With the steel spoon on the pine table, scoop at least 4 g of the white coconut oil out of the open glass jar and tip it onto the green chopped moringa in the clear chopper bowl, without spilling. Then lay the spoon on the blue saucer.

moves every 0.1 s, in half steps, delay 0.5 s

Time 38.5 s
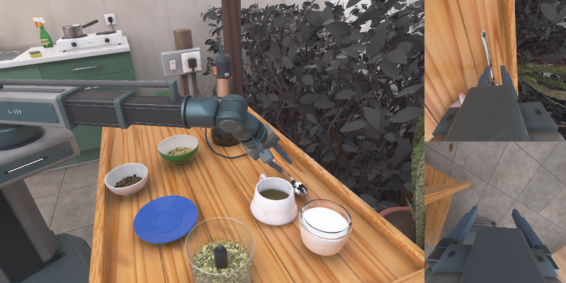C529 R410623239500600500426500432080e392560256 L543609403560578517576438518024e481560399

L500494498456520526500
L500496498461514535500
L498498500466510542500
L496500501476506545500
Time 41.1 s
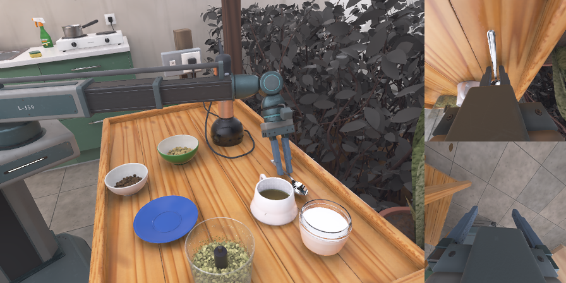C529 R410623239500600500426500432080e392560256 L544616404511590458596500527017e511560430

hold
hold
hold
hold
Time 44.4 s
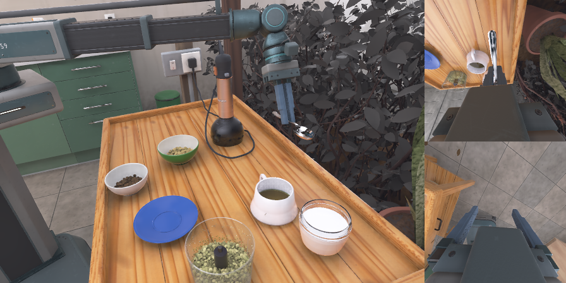C529 R410581239500600500426500432080e392518256 L544575404511591459596500526007e511518429

L499498494504504499500
L502504486510510497500
L506510473519518494500
L511514463527526492500
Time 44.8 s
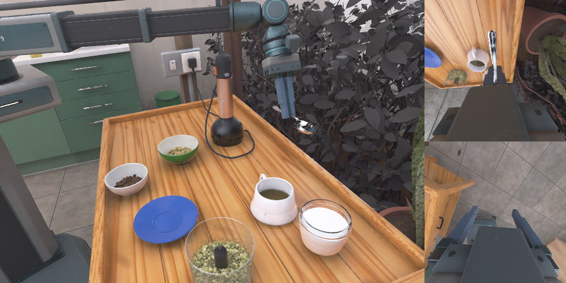C529 R410579239500600500426500432080e392516256 L544573404511591460596500526007e511516429

L514514455534530488500
L516510452536534487500
L517504450538534487500
L517500448538534487500
L518494444536536489500
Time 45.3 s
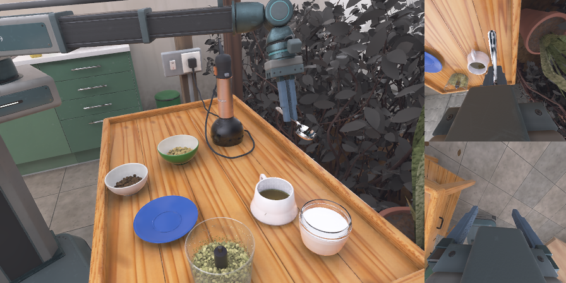C529 R410579239500600500426500432080e392516256 L545575401510594466598496519007e513516423

L518488444536536489500
L518484440536534487500
L518478438536534487500
L517472434538534487500
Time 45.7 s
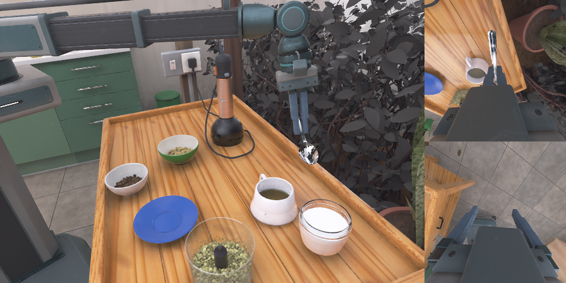C529 R410579239500600500426500432080e392516257 L549578389514599493598485488007e515516395

L517468432536534487500
L513466429534532488500
L511466435532528490500
L506472452523522491500
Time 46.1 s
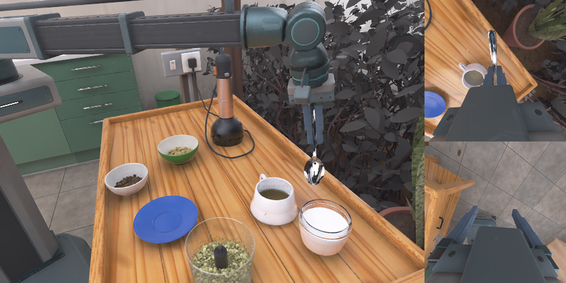C529 R410579239500600500426500432080e392516257 L553577378522597513591484462007e515516377

L504480470513514494500
L500488488
hold
L498494502500500500500
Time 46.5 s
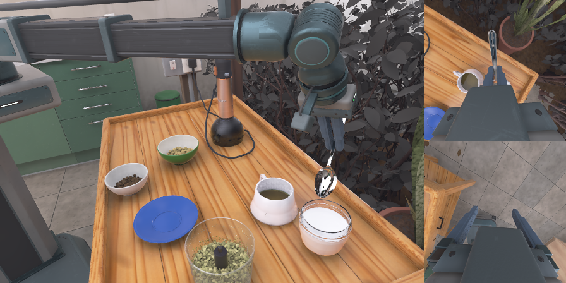C529 R410579238500600500426500432080e392516257 L558571361538587532575491435007e510516349

hold
L498496500
R498506500e502510498 L498504500e502510498
R498522502e502526498 L498520502e502526498
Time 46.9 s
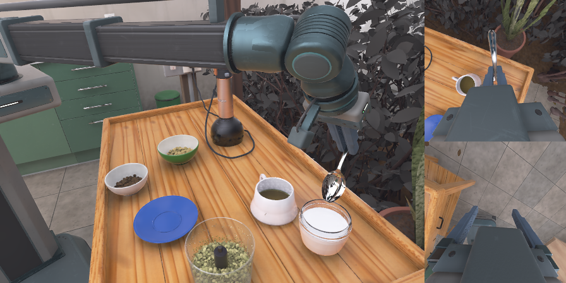C529 R410579238500600500426500432080e392516257 L558568355544582536569495428007e508516344

R498538502e500538500 L498536502e502538498
R500548500e502544498 L498548502e506544501
R500554500e502544498 L498554502e510544503
R498554502e500544500 L498550500e508544501
R498552502e500544500 L498548500e504544499
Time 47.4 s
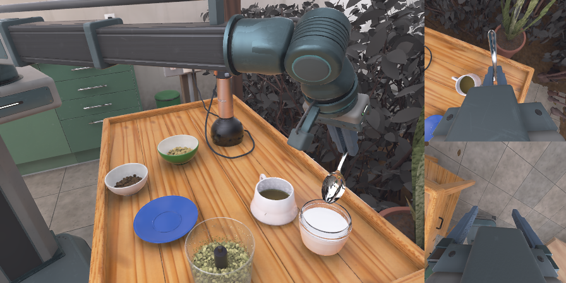C529 R410581238500600500426500432080e392518257 L558570355544582536569495427007e508518344

R498548500e500544498 L498542500e501544496
R498538500e500542498 L498532502e497542494
R498520502e500524500 Le497524494
Re500506500
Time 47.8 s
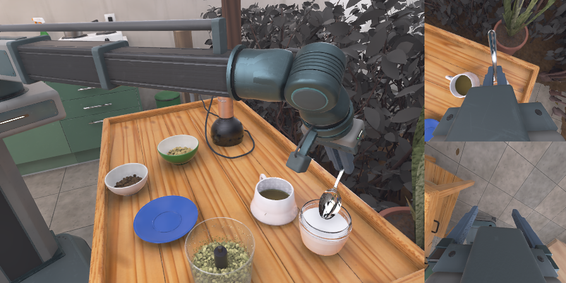C529 R410591239500600500426500432080e392528257 L558581355543583535569495428007e509528345

hold
R498496500
L500496500
hold
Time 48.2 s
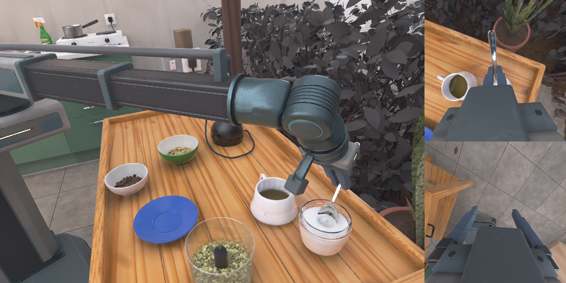C529 R410600238500600500426500432080e392537257 L558589355544582536569495428007e508537344

hold
hold
hold
hold
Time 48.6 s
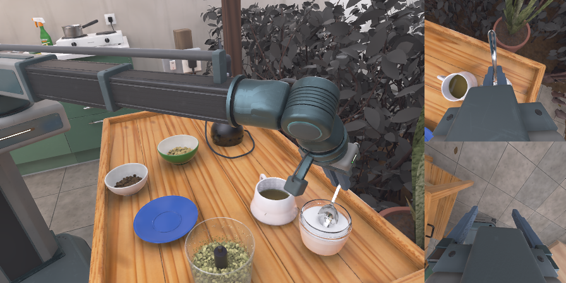C529 R410599238500600500426500432080e392536257 L558588355544582536569495428007e508536344

L496498501498498502500
L492502499496494503500
L490508499493490507500
L486512500489486511500
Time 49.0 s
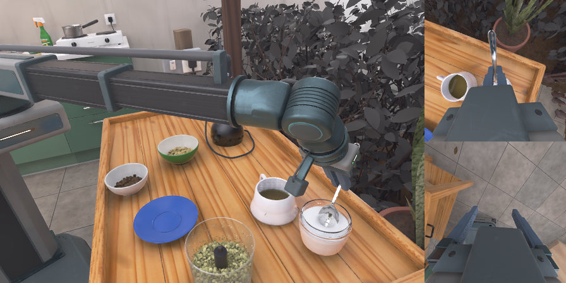C529 R410599238500600500426500432080e392536257 L559588355544582536569495428007e508536344

L486514500487484510500
L486512500487484510500
L488512500487486510500
L488510498487486510500
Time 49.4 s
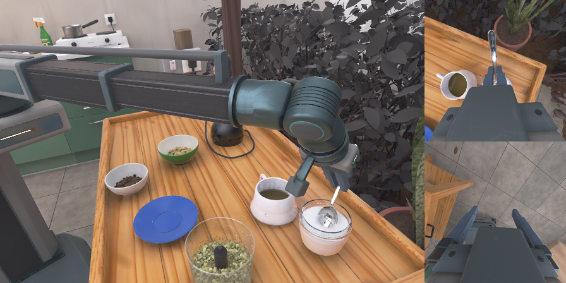C529 R410599238500600500426500432080e392536257 L558589355541584536571495430007e509536344

L490506499489488507500
L494502501493494505500
L498498502496498501500
hold
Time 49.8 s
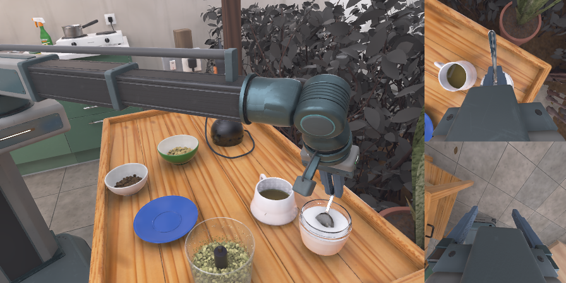C529 R410599238500600500426500432080e392536257 L555593355529590531580495440007e513536347

hold
hold
hold
hold
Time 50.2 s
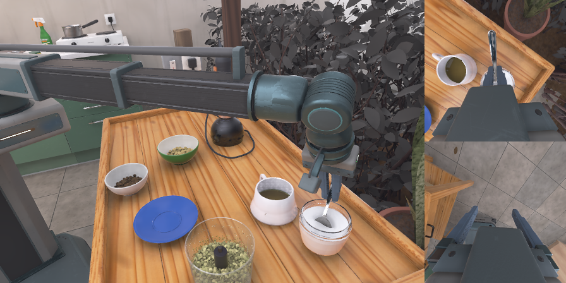C529 R410599238500600500426500432080e392536257 L554595355524593527583495445007e516536349

R498488502e502492500 L498488502e503492496
R498480502e502484498 L498478502e503484496
R498478500e502482498 L498476502e503482496
R498486500
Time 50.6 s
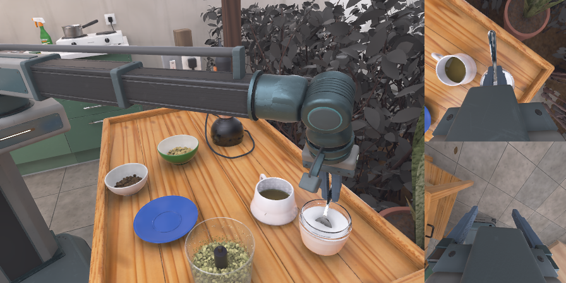C529 R410599238500600500426500432080e392536257 L554595355524593527583494445007e515536349

hold
L498496500
hold
L498494500
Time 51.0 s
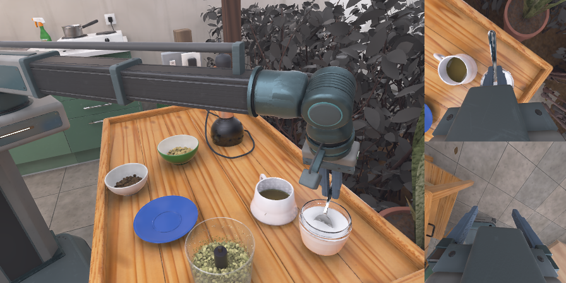C529 R410597239500600500426500432080e392534257 L554593355524593527583494445007e515534349

hold
hold
L498496502498496502500
L496498501496492503500
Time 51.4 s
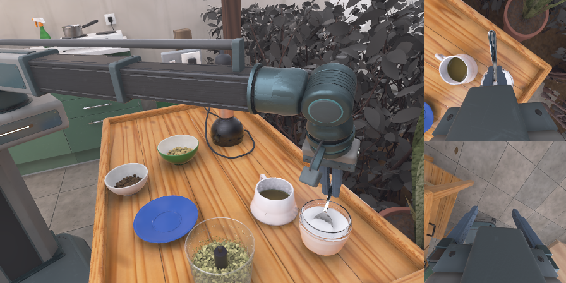C529 R410597238500600500426500432080e392534257 L554592355524593527583494445007e515534349

L495502505489488507500
L495506509483486508500
L494508511481482510500
L494506513479480509500
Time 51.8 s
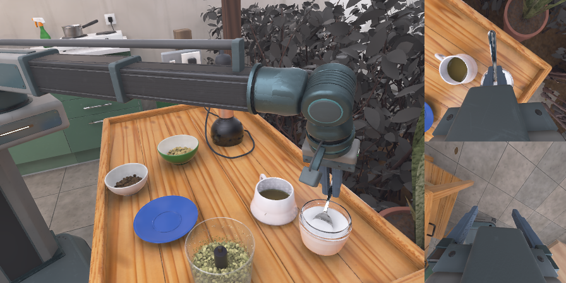C529 R410597238500600500426500432080e392534257 L554593355524593527584494446007e516534349

L494504513479480509500
L492502513479480507500
L492500511477478507500
L492498511477478507500
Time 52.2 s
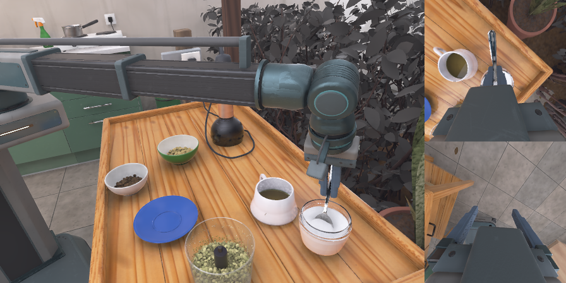C529 R410596239500600500426500432080e392533257 L553595357516597519590494456007e519533355

L490496511479480509500
L489494509479480509500
L489492509479478507500
L489490509479480507500
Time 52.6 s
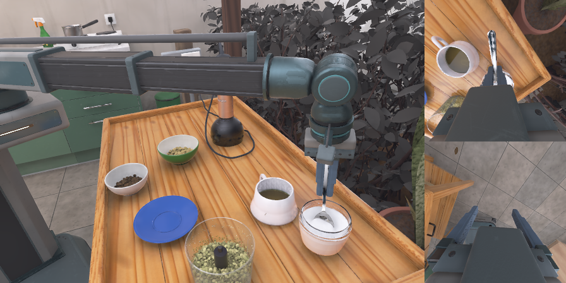C529 R410596238500600500426500432080e392533257 L552596359508600504596494472007e523533365

L493486507475486507500
L497484508473492507500
L497480506471496504500
L497476506469498502500
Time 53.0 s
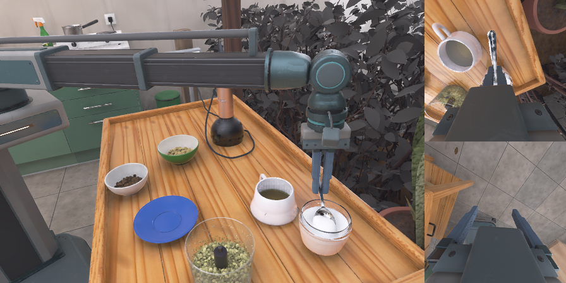C529 R410596238500600500426500432080e392533257 L550596361502599489599496488007e524533375

L497472504472500500500
L500472502474500501500
L498476500482500502500
L498482500488500500500
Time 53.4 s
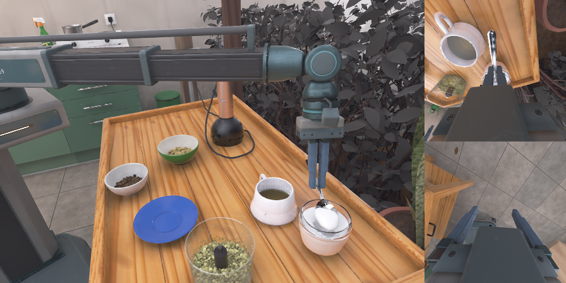C529 R410596238500600500426500432080e392533256 L550594363499595470600500496007e525533387

hold
L498492500498500500500
hold
hold
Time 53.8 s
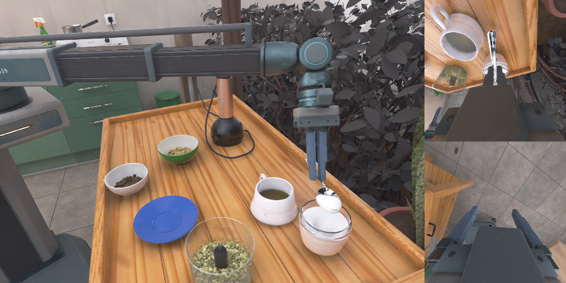C529 R410597239500600500426500432080e392534256 L550589363498588453600500496007e525534397

hold
hold
hold
hold
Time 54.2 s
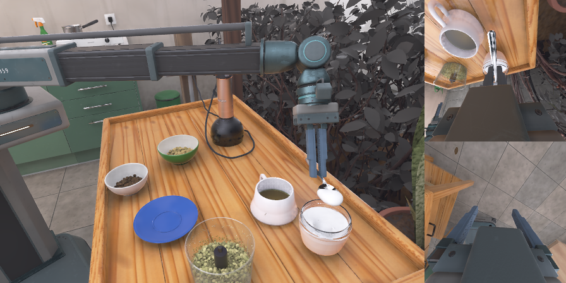C529 R410597238500600500426500432080e392534257 L550588363498587450600500496007e525534398

hold
hold
hold
hold
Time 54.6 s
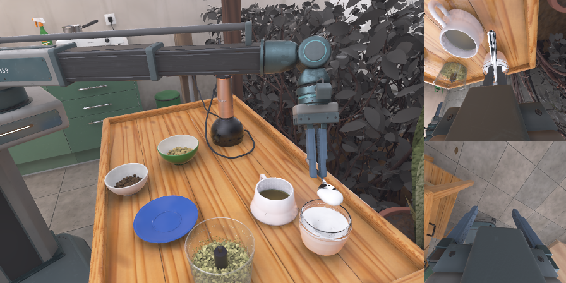C529 R410597239500600500426500432080e392534257 L550588363498587450600500496007e525534398

hold
hold
L487494494500504500500
L472494486500510500500
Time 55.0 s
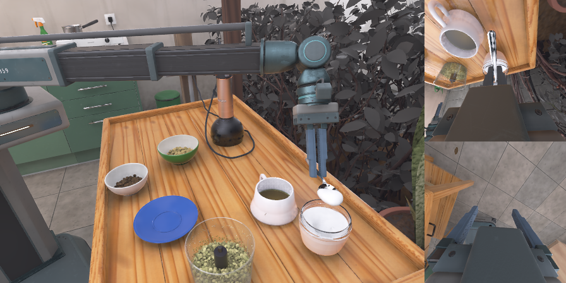C529 R410597239500600500426500432080e392534257 L550588363498587450600500496007e525534398

L449494475500518500500
L428494464500526500500
L413494456500530500500
L409494454500534500500
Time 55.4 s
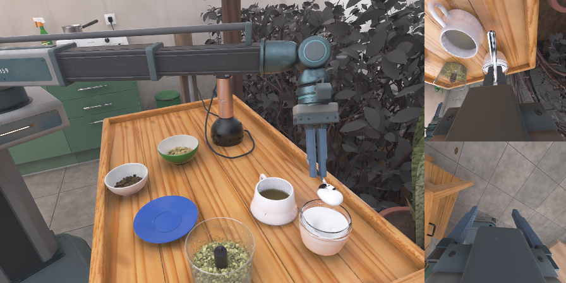C529 R410597239500600500426500432080e392534257 L549588363498587450600500496007e525534398

L407496453500534500500
L407496453500532498500
L413500454501530492500
L423504460502524482500
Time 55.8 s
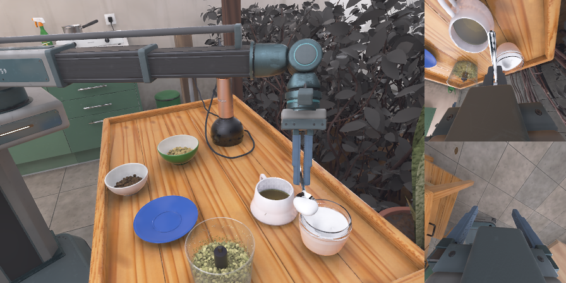C529 R410597238500600500426500432080e392534257 L535588355489587452598500478007e517534391

L447510475504512468500
L471510492506502454500
L488504500507496448500
L496494503507496448500
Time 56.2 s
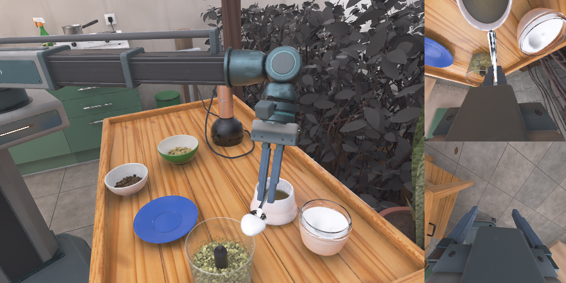C529 R410597238500600500426500432080e392534257 L516589345480588456589497455007e503534380

L497486506511498449500
L495478505513500447500
L494468503515502448500
L494462499517506450500
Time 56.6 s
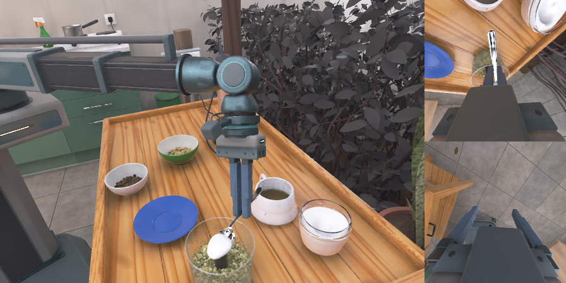C529 R410597238500600500426500432080e392534257 L508591341501592460584477450007e487534376

L493456495520508452500
L491454493522508455500
L489452490528508457500
L488452486532510460500
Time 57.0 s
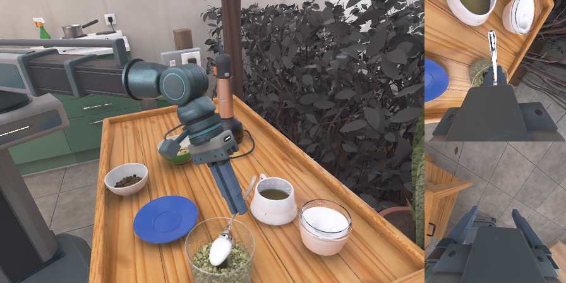C529 R410597238500600500426500432080e392534256 L507588342541586470567449446007e459534373

L487454478537508465500
L485456474542506469500
L486460472546502476500
L488464470547496482500
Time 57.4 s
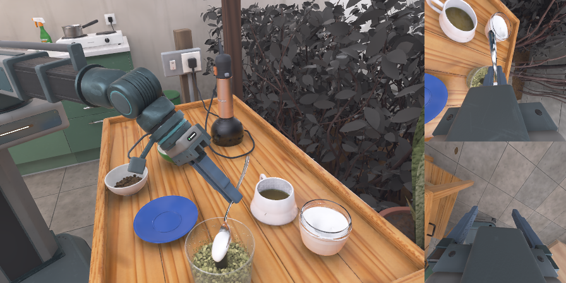C529 R410596238500600500426500432080e392534256 L506579340567572480544441433007e443534367

L488466466550490486500
L489464464550488488500
L488454466548486488500
L486442468544484486500
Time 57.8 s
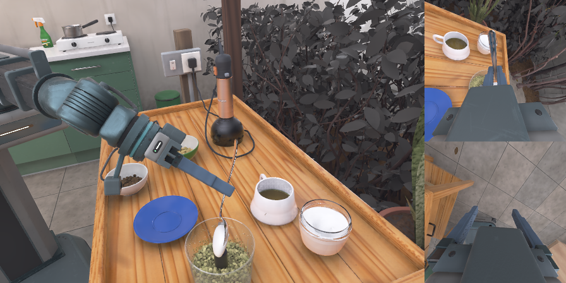C529 R410597238500600500426500432080e392534256 L503571335580560494529453416007e434534358

L477428473535488476500
L472418482524494469500
L475432493514498474500
L484456496508500483500
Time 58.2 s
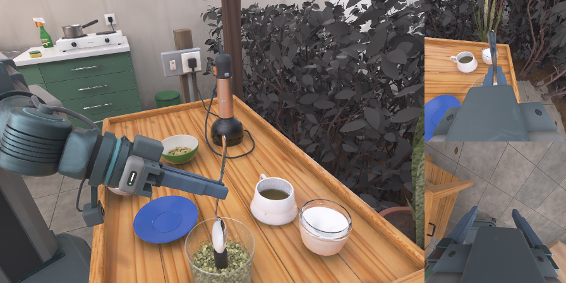C529 R410597238500600500426500432080e392534256 L500563327585547523533487406007e430534332

L494476499
hold
L498494502
L498496500500500500500
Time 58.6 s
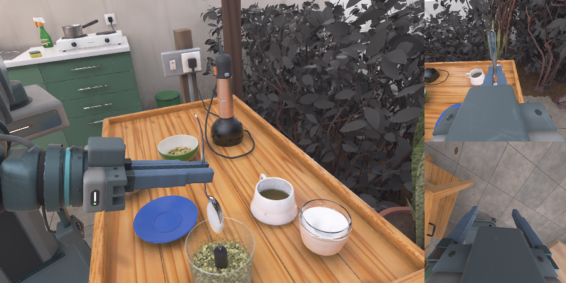C529 R410597238500600500426500432080e392534257 L495549322590524536537499407007e424534320

hold
hold
hold
hold
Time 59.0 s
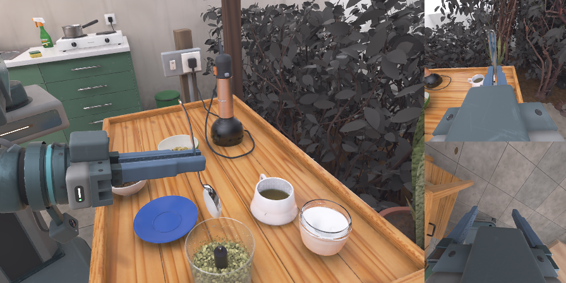C529 R410597238500600500426500432080e392534256 L495547322591520536537500407007e423534320

R500498502 L500498502
R500510502e502514500 L500510502e500514500
R500528502e502530500 L498528502e500530500
R500544500e500542498 L498542502e500542500
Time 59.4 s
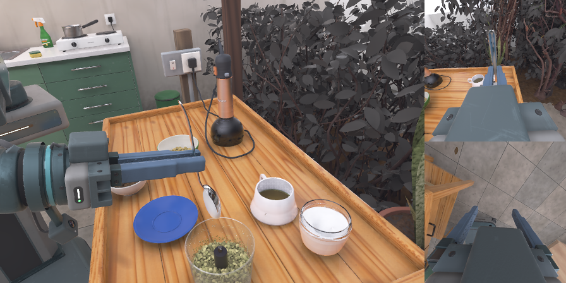C529 R410597238500600500426500432080e392534256 L495547322591520536537500407007e423534320

R500552500e500546498 L498550502e502546500
R498552502e500544500 L500552502e502544500
R498552502e500544500 L500548502e502544500
R500548502e500544500 L500542502e500544500
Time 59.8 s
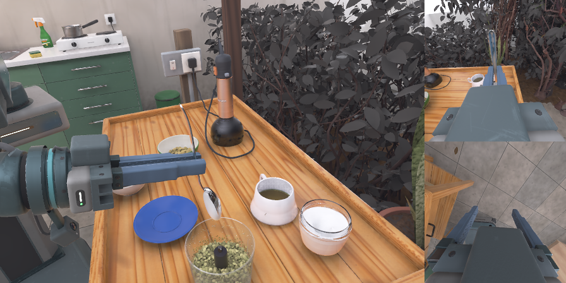C529 R410600238500600500426500432080e392537257 L495550322591520536537500407007e423537320

R500536502e500540500 L498528502501500496500e498540500
L498510502
hold
hold
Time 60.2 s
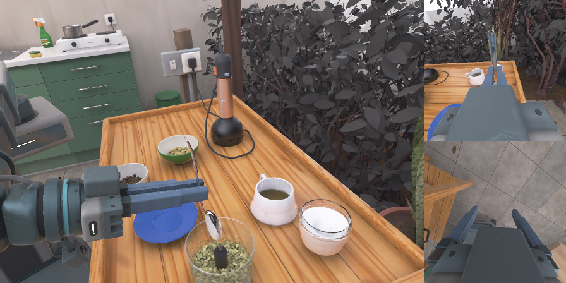C529 R410610238500600500426500432080e392547257 L495561322591522536537500407007e423547320

hold
hold
hold
hold
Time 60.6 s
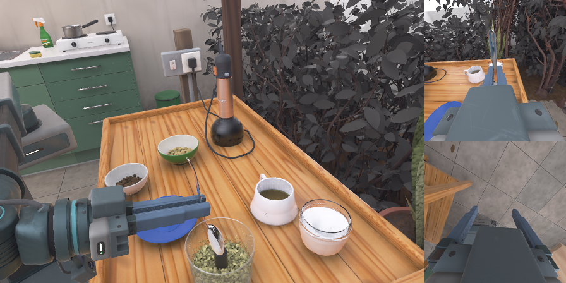C529 R410615238500600500426500432080e392552257 L495565322591520536537500407007e423552320

hold
hold
hold
hold
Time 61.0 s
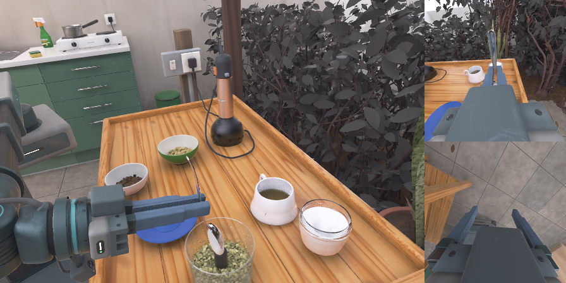C529 R410615239500600500426500432080e392552257 L495565322591520536537500407007e423552320

hold
hold
hold
hold
